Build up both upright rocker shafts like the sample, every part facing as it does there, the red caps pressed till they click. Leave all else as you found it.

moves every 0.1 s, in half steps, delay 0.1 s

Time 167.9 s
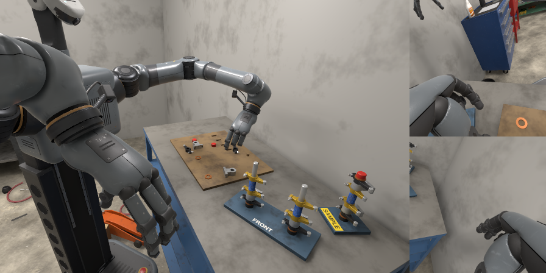C527 R476564312500600500590499456096t517487622i529606623m506607625r482607621e372542300 L528603444482597515545495589025t517482623i526425625m506456575r487460566e485544511

L450544613504512506500
L450544613504512506500
L450544615504514504500
L450544613504514504500
L450542611504512504500
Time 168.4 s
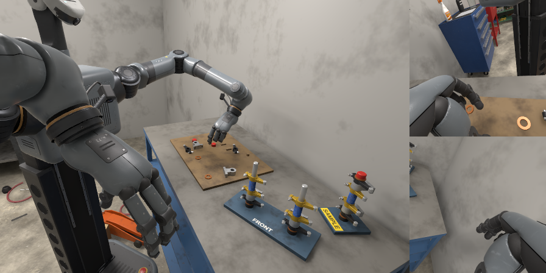C527 R476564312500600500590499456096t517487622i529606623m506607625r482607621e372542300 L515615475480596520555494583025t517482623i526425625m506456575r487460566e471540526

L452542613506512504500
L454540609506512504500
L456538601504512504500
L465530577504510504500
L477520550504506502500
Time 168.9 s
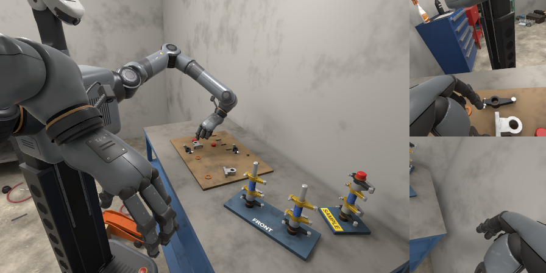C527 R476564312500600500590499456096t517487622i529606623m506607625r482607621e372542300 L502626504479594526564493576025t517482623i526425625m506456575r487460566e461534531

L488508524
hold
L500500500
hold
L498504500
L488518504
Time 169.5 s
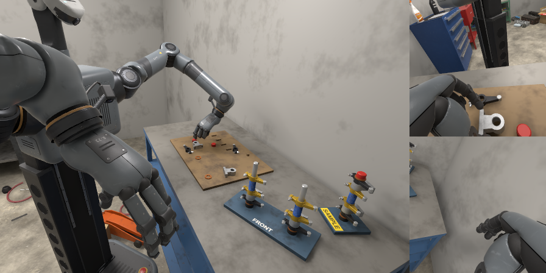C527 R476564312500600500590499456096t517487622i529606623m506607625r482607621e372542300 L500627508479594527566493575025t517482623i526425625m506456575r487460566e459533532

L476532510
L474540512
L478542510
L486538506
L496530502
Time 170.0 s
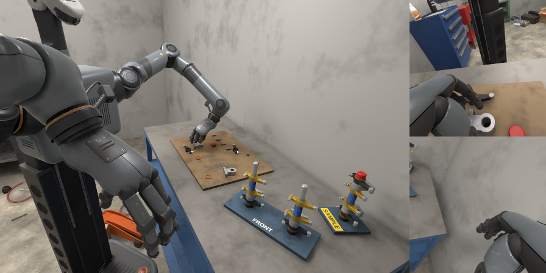C527 R476564312500600500590499456096t517487622i529606623m506607625r482607621e372542300 L495636511479594527566493575025t517482623i526425625m506456575r487460566e459535532

L500518500
hold
hold
hold
hold
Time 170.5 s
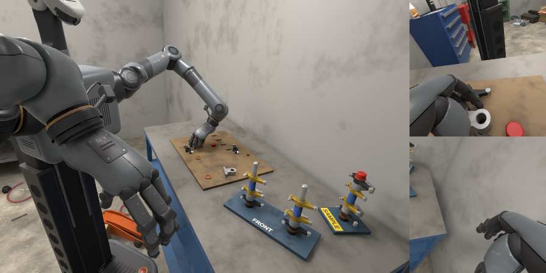C527 R476564312500600500590499456096t517487622i529606623m506607625r482607621e372542300 L495640511479594527566493575025t517482623i526425625m506456575r487460566e461537532

Lt500498500i500503500
Lt500495500i500505500
Li500505500
Lt500496500i500505500
Lt500497500i500505500
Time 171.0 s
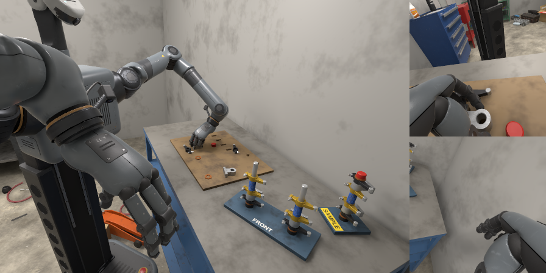C527 R476564312500600500590499456096t517487622i529606623m506607625r482607621e372542300 L495640511479594527566493575019t517478623i526430625m506456575r487460566e461537532

Lt500497500i500505500
Lt500497500i500506500
Li499504499
Lt501490498i499510497m500500498r500500498
Lt502482495i499516494m500500497r500500497
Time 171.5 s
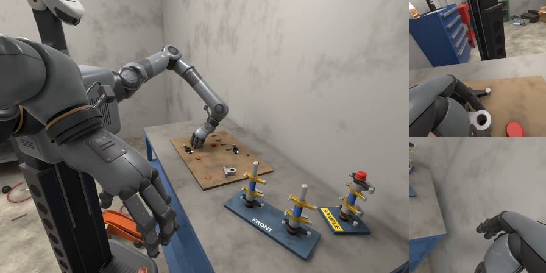C527 R476564312500600500590499456096t517487622i529606623m506607625r482607621e372542300 L495640511479594527566493575015t516476624i525434625m506456575r487460566e460537532

L500498500t502480495i498518494m500500497
L500484500t503480494i499519493m500500497r500500497
L502468498500498502500m500500497r500500497
L506446488500494502500t505481495m500500497
L514428476500490500500m500500497r500500497
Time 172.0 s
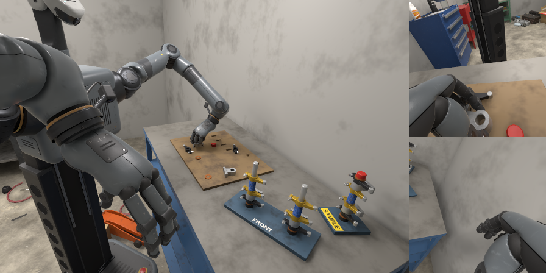C527 R476564312500600500590499456096t517487622i529606623m506607625r482607621e372542300 L495635511478594527565493576012t515474623i525435625m506456569r487460561e459535532

L533430451500480500500
L553442425500470500500m500500497r500499497
L564458409500462500500
L570466401498456500500m500500497
L570470399498456500500t505481495m500499498r500499499e540518481
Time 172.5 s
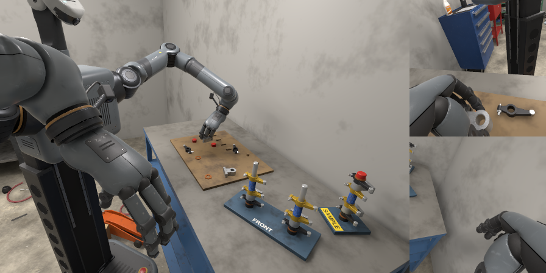C527 R476564312500600500590499456096t517487622i529606623m506607625r482607621e372542300 L507620493473594521543492590012t515474623i525435625m506456565r487459558e460533531

L570470399500456500500
L570470397500456500500
L570472397498456500500
L570472397498456498500
L570472399500456498500
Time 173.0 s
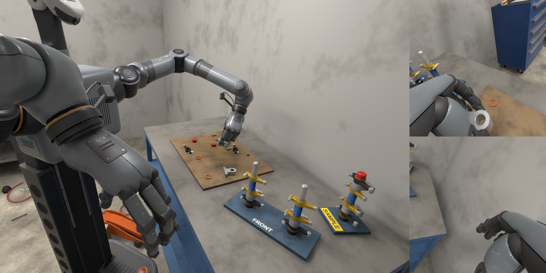C527 R476564312500600499590499456096t517487622i529606623m506607625r482607621e372542300 L526612464466594508504493600013t516474623i525435625m506455564r487458557e471539525

L570470399500454498500
L568470399498454498500
L568470399498456498500e539508457
L568472397500456498500e541502449
L570472397500456498500e539502445
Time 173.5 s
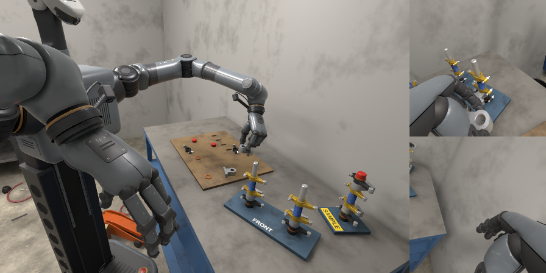C527 R476564312500600499590499456096t517487622i529606623m506607625r482607621e372542300 L544603436465594494463493593013t516474623i525435625m506455564r487458557e482543516

L568472399500456498500e537500441
L568472399500454498500e537494433
L568472397500454498500
L568470397500456498500
L566472397500456496500
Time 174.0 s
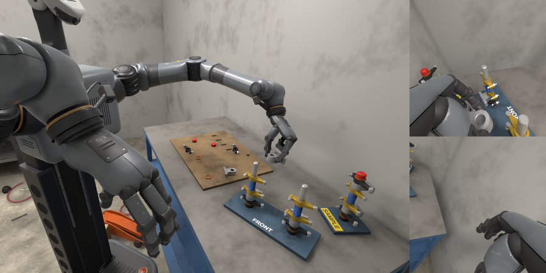C527 R476564312500600499590499456096t517487622i529606623m506607625r482607621e372542300 L562595408470593480429492570013t516474623i525435625m506455564r487458557e493543498

L564474401502458496500
L558474409502460498500t506481495r500499500
L545480429500468498500e506494414
L531488453500480496500e501490436
L518494482502490496500e499494466
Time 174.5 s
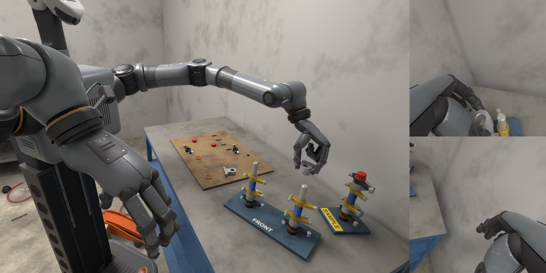C527 R476564312500600500590499456096t517487622i529606623m506607625r482607621e372542300 L577589384479594472410492542013t517475623i525435625m506455564r486457557e498542471

Le500500492
R500498504
hold
L498500498
L488502486502500500500
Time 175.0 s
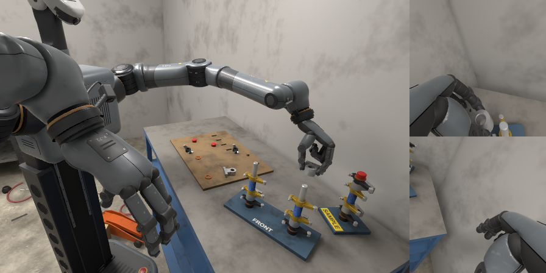C527 R476564312500600499590499456096t517487622i529606623m506607625r482607621e372542300 L579588383481594472408493540013t517475623i525435625m506455564r486457557e498541467

R498500498 L476506474506502500500
L471506473508502500500
L476506476506502500500
L488510484504502502500
L498514494
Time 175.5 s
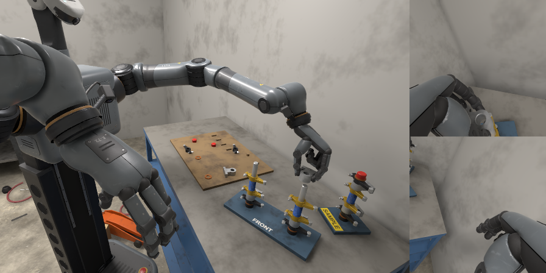C527 R476564312500600500590499456096t517487622i529606623m506607625r482607621e372542300 L573590377480595477409491540013t517475623i525435625m506455564r486457557e498540465

L504514498500500500500
L506514498t503480495
L506514498
L504512498
L500512500
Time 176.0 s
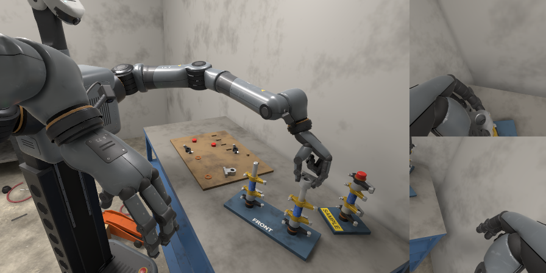C527 R476564312500600500590499456096t517487622i529606623m506607625r482607621e372542300 L574594376480595477409491541013t516474623i525435625m506455564r486457557e498543463

L498512502
L498508502
hold
hold
hold
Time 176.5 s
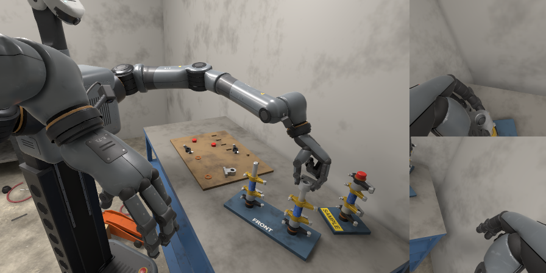C527 R476564312500600500590499456096t517487622i529606623m506607625r482607621e372542300 L574596376480595477409491541013t516474623i525435625m506455564r486457557e498544463

hold
hold
L500498504
hold
R500498502
hold
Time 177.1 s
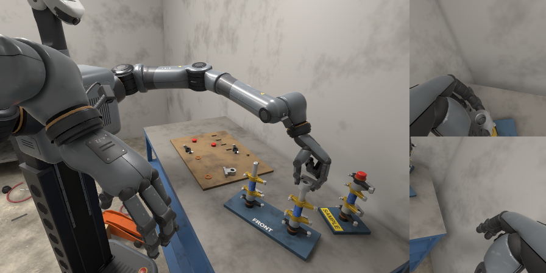C527 R476564312500600500590499456096t517487622i529606623m506607625r482607621e372542300 L574596376480595477409491541013t516474623i525435625m506455564r486457557e498544463

hold
L500522504
L498544504
L500550504
L500540504e500510498
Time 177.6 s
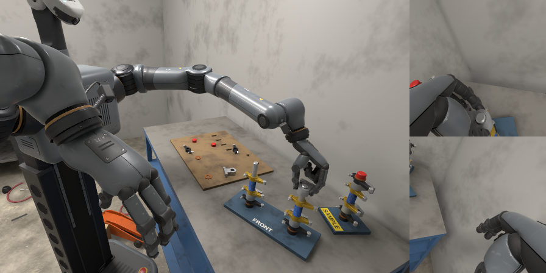C527 R476564312501600500590499456096t517487622i529606623m506607625r482607621e372542300 L574602376480595477409491541013t517474623i525434625m506455564r486457557e498546463

L500522504
hold
hold
R500500502
L500502504t503486496i499515495
L500502504t501495499i500505499
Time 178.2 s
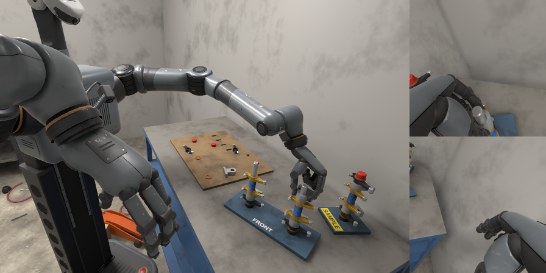C527 R476564312500600500590499456096t517487622i529606623m506607625r482607621e372542300 L574606376480595477409491541013t517474623i525434625m506455564r486457557e498548463

L500504504t500501500i500499500
Lt500501500i500499500
L500502502t500502500i500499500
R498498500 L500500500t500502500i500499500
L498496498t500505500i501495500m500500502r500501501
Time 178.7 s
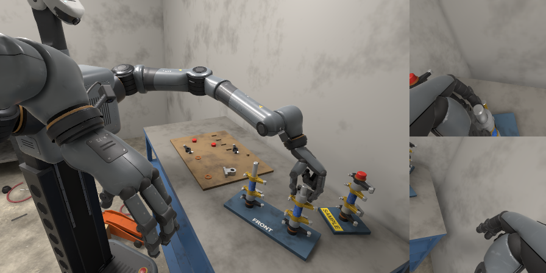C527 R476564312500600500590499456096t517487622i529606623m506607625r482607621e372542300 L574607377480595477409491540017t517476624i525431625m506455564r486457557e498548463

R500500500 L498474498t500510500i501489499m500501505r500501505
L500448498t499514500i501485500m500502507r500503507
L498426502500502500500t499512500m500501507r500502507
L494418508500508500500t500507500m500500506r500501505
L486434520500524500500
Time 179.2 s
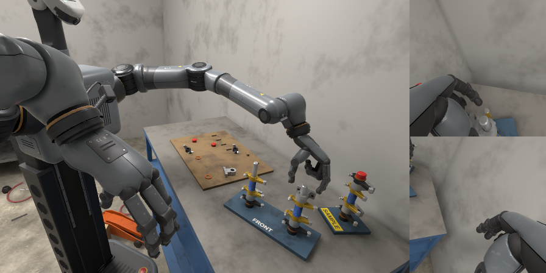C527 R476564312500600500590499456096t517487622i529606623m506607625r482607621e372542300 L574595377480595477409491541038t516491624i527416625m506457572r487460564e498544463

L479462536500542500500
L471484553498558500500e501500542
L463494563498568502500
L457496567498574502500
L455498567498576502500
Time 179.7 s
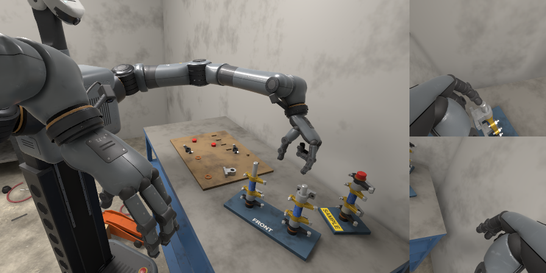C527 R476564312500600500590499456096t517487622i529606623m506607625r482607621e372542300 L566587389471595489439491579040t517492624i527415625m506456574r487460566e498542472

L455498563498576502500
L453500563500578502500
L453504565500576502500e504502488
L451508565500576502500
L449518565500576502500
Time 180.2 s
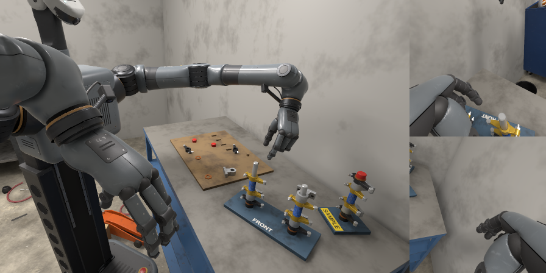C527 R476564312500600500590499456096t517487622i529606623m506607625r482607621e372542300 L554587408470595509505492600040t517492624i527415625m506456574r487460566e498545475

L449534565502576504500
L449554565502576504500
L449574565502576502500e500530522
L451594563502572502500e497532528
L453606559502564502500e498538524
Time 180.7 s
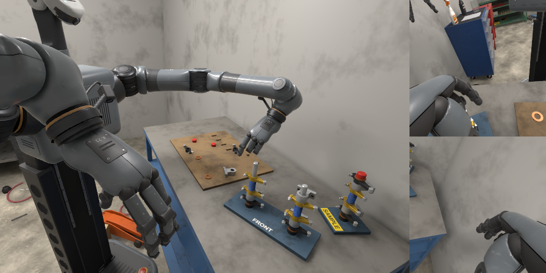C527 R476564312500600500590499456096t517487622i529606623m506607625r482607621e372542300 L541600426482595527568492573040t517492624i527415625m506456574r487460566e498550478

L457610555502558502500e493540528
L463604551502552502500e494538520
L471578537502540502500
L478554524502526500500
L490524512500514500500
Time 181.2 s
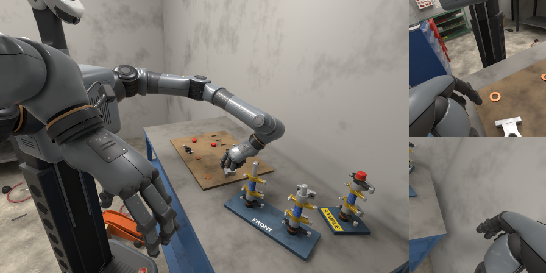C527 R476564312500600500590499456096t517487622i529606623m506607625r482607621e372542300 L532625439495594534594493534040t517492624i527415625m506456574r487460566e496560485

L496508502
hold
hold
hold
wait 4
L504514520
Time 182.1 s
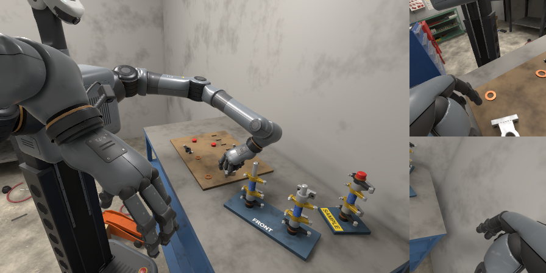C527 R476564312500600500590499456096t517487622i529606623m506607625r482607621e372542300 L532627439496594534595493530040t517492624i527415625m506456574r487460566e496561485

L507530540
L507540546500502498500
L505542542
L502538526
L500530508
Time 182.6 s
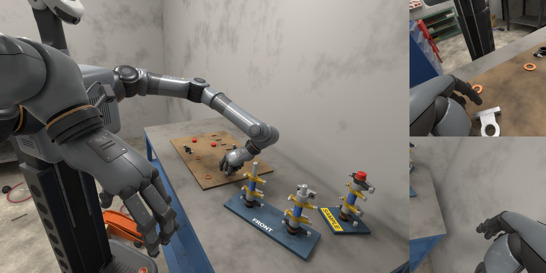C527 R476564312500600500590499456096t517487622i529606623m506607625r482607621e372542300 L533635448497594534595492529040t517492624i527415625m506456574r487460566e495564489

L500518498
hold
hold
hold
Lt500494500i500504500
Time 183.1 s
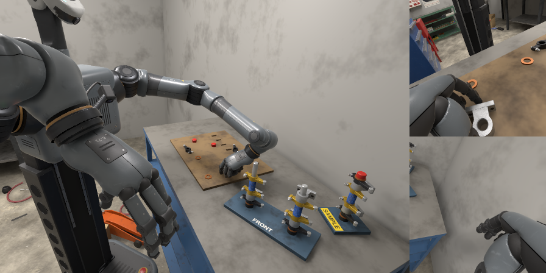C527 R476564312500600500590499456096t517487622i529606623m506607625r482607621e372542300 L533639449497594534595492529040t517492624i527415625m506456574r487460566e495566488

hold
Lt500495500i500504500
Lt500497500i500504500
Li500505500
Lt500498500i500505500
hold
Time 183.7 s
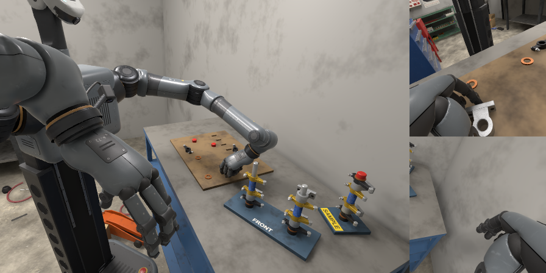C527 R476564312500600500590499456096t517487622i529606623m506607625r482607621e372542300 L533639449497594534595492529031t517486624i526421625m506456574r487460566e495566488

Lt500490499i499510498m500500498r500500498
Lt501483497i499517496m500500497r500500497
Lt502480497i499518496m500500497
L500492500t503479496i499520496m500500497r500500497
L500476500m500500497r500500497
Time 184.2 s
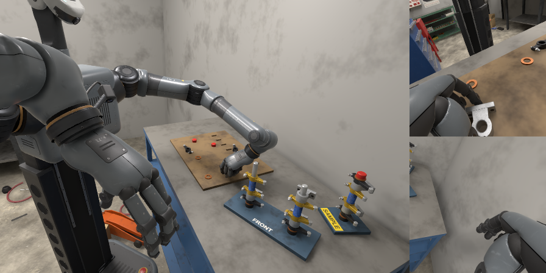C527 R476564312500600500590499456096t517487622i529606623m506607625r482607621e372542300 L533639449497594534595492529028t515485623i526424625m506456571r487460563e495566489

L500454498500496500500m500500497
L502434496500486502500m500500497r500500497e502468512
L506428490500470502500e502464512
L510438484500450500500i498521495m500500497r500499497
L512452480500436500500
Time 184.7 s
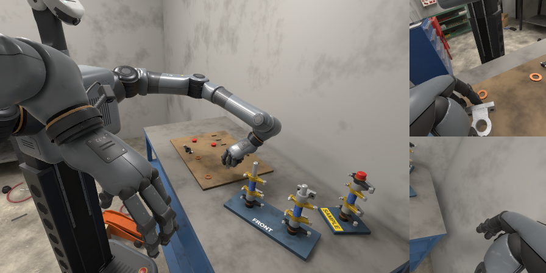C527 R476564312500600500590499456096t517487622i529606623m506607625r482607621e372542300 L534625447492594533589492544028t515484623i526423625m506456567r487460559e495560491

L512464478500428502500
L512472478500426502500t504480497m500499498r500499499
R498500500 L512474480500424500500e483476544
L510474480500424500500
L510472480500424500500
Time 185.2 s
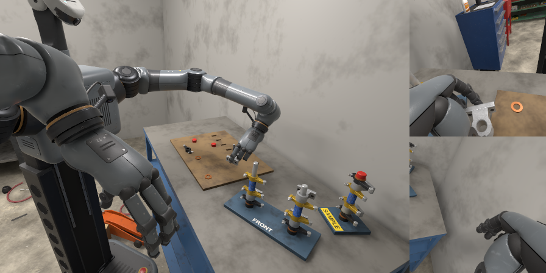C527 R476564312500600500590499456096t517487622i529606623m506607625r482607621e372542300 L536616441472594521541492591028t515484623i526423625m506455564r487458557e492555500

L508474482500424500500
L508474482498424500500
L506476482498426500500
L506476482500426500500
L504476480500426500500
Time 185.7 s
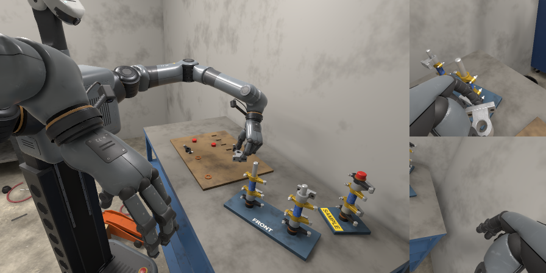C527 R476564312500600500590499456096t517487622i529606623m506607625r482607621e372542300 L538609435465594497472492596028t515484623i526423625m506455564r487458557e484548514

L502474480500424498500t505480496r500499500e463458535
L500474480500424500500e465460529
L500474480500428500500
L498476478500430500500
L498476476498428500500
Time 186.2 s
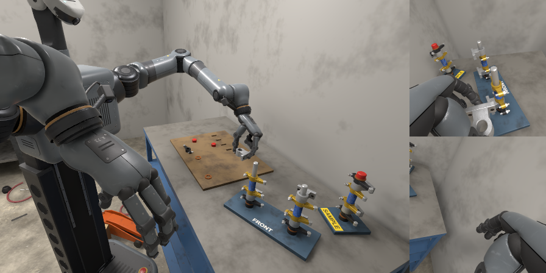C527 R476564312500600500590499456096t517487622i529606623m506607625r482607621e372542300 L539603429475594477417492556029t517484623i526423625m506455564r486457557e475538522

L498478476498426500500
L500478476500426500500
L500474474500424500500
L499474472500424500500
L499474472500422500500
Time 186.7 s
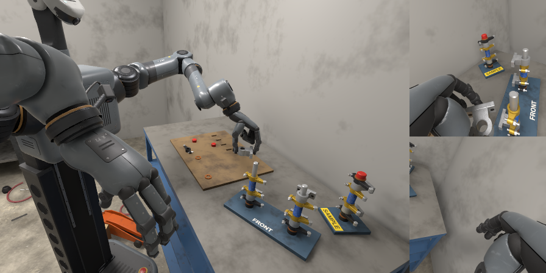C527 R476564312500600499590499456096t517487622i529606623m506607625r482607621e372542300 L539596422497594466401493490029t517484623i526423625m506455564r486457557e477540520

L499476470502422500500e559512425
L499476470502426500500
L499476470502428500500
L500480474502436502500
L500484480502454502500
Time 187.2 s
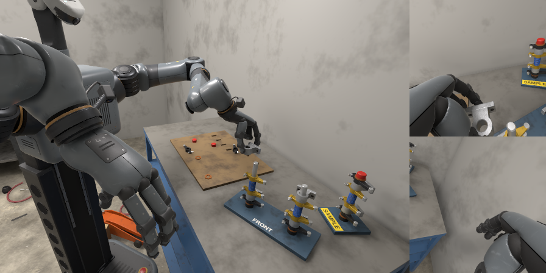C527 R476564312500600499590499456096t517487622i529606623m506607625r482607621e372542300 L540589414520594471429493429029t517484623i526423625m506455564r486457557e491543502

L498490488502470502500
R500498504 L498496498
hold
R500500502
R500500500
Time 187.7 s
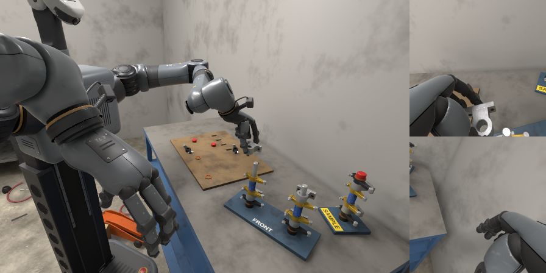C527 R476564312500600500590499456096t517487622i529606623m506607625r482607621e372542300 L540588413524594476444493418029t517484623i526423625m506455564r486457557e495545492

L504500494500498500500
R498500498 L512502478
L517506466500498500500
L519506464500496498500
L515506470e507502466
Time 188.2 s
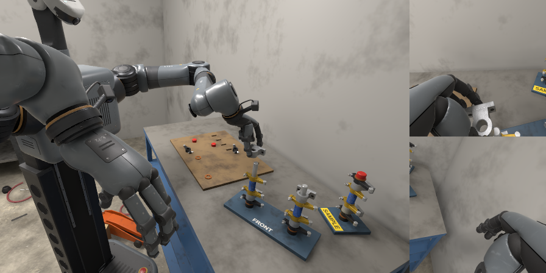C527 R476564312500600499590499456096t517487622i529606623m506607625r482607621e372542300 L543589408524594476445493417029t517484623i526423625m506455564r486457557e496546487

L510510486e504500484
L504512502e500502500
L502514508e498502508
L502514506
L504512504
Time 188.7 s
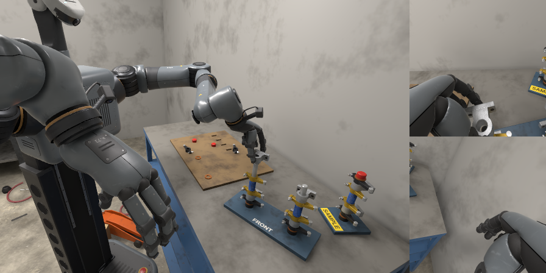C527 R476564312500600499590499456096t517487622i529606623m506607625r482607621e372543300 L545592405525594477446494416029t517484623i526423625m506455564r486457557e497546483

L502514502
L500516500
L498522500
L498538500
L498548500
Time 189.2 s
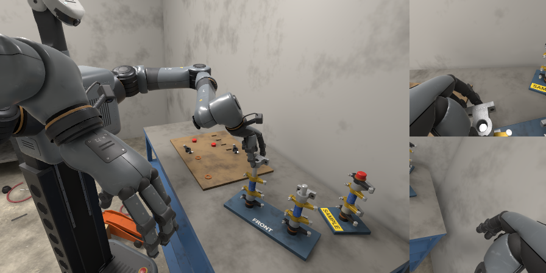C527 R476564312500600500590499456096t517487622i529606623m506607625r482607621e372543300 L546597406525594477446494416028t517484623i526423625m506455564r486457557e497548484

L498544498
L498532500
L498514500
hold
hold
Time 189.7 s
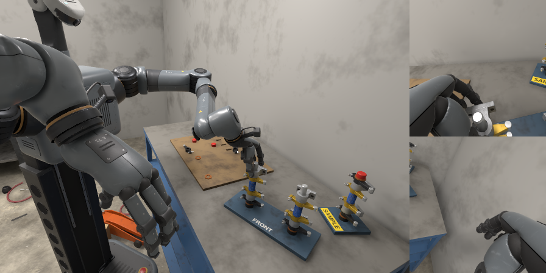C527 R476564312500600500590499456096t517487622i529606623m506607625r482607621e372543300 L546606406525594477446494416028t517484623i526423625m506455564r486457557e497553483

L500502498t503488499i499513498
Lt500498500i500502500
L498502500t500501500i500499500
Lt500501500i500499500
Lt500502500i500499500
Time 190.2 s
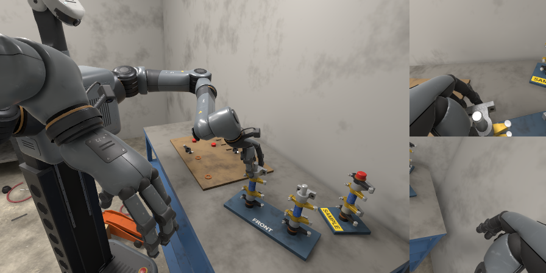C527 R476564312500600500590499456096t517487622i529606623m506607625r482607621e372543300 L545606406525594476446494416031t517485623i526421625m506455564r486457557e497553483

L500494500t500503500i500498500
L500472500t500507500i500494500m500501503r500501503
L500448500i500494500m500500506r500501505e500476504
L498430502500502500500i500497500m500500506r500501505e498466508
R500500502 L496428508500508500500m500500506r500501505e494462520
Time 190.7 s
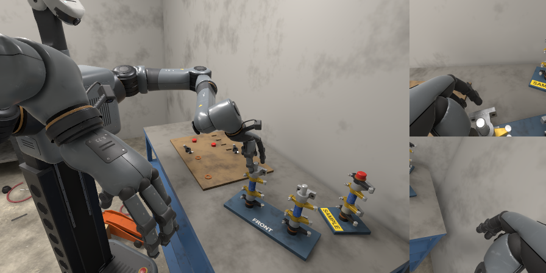C527 R476564312500600500590499456096t517487622i529606623m506607625r482607621e372542300 L545599405525594476446493416040t517492623i527415625m506456568r487458560e497550484

L488450522500524500500m500500505r500501504e487472546
L481480536500540502500m500500504r500501504
L473504553500558502500
L467518561498570500500
L463526565498576500500
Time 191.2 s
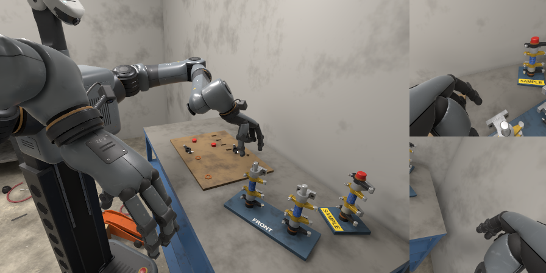C527 R476564312500600500590500456096t517487622i529606623m506607625r482607621e372542300 L540591414515594469420493441041t517493623i527415625m506456574r487459566e492544499

L463528563498576500500
L463526561498576500500
R498500496 L465528559500578500500
L465528557500578500500
L465528557498574500500
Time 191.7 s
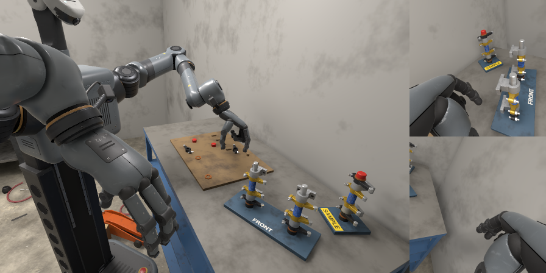C527 R476564312500600500590499456096t517487622i529606623m506607625r482607621e372542300 L529599431491594468401493509041t517493623i527415625m506456574r487459566e469536527

L469524555498568500500
L475522548498562500500
L475522544500560500500m500500501
L473522543500560500500
L471522543500562500500
